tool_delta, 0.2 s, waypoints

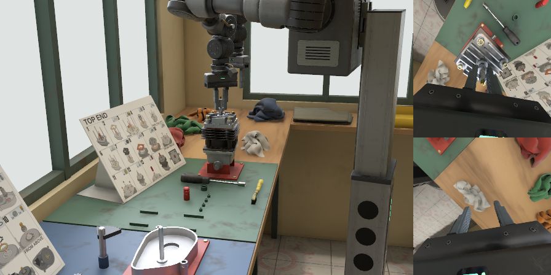R 114 352 1996, 0 100 0, -80 0 59, 52. L 46 379 1700, 0 100 0, -96 0 -27, 20. Base. Camera 1435, 0 28 96, 100 1 0

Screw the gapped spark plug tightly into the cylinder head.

R500500500 L500500502500500500496
